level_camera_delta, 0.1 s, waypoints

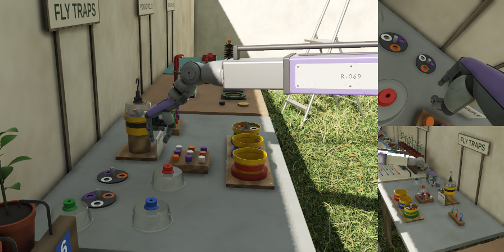R -92 402 1134, 1 100 0, -98 1 17, 10, tips 15 27 122, 15 67 123, 7 36 86, -8 31 78, -18 32 70. Base. Camera 521, 0 30 95, 100 0 0

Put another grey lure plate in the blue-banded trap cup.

R437515427501551501499t500500500i500500500m500499499r500500500l500500501 B500500500
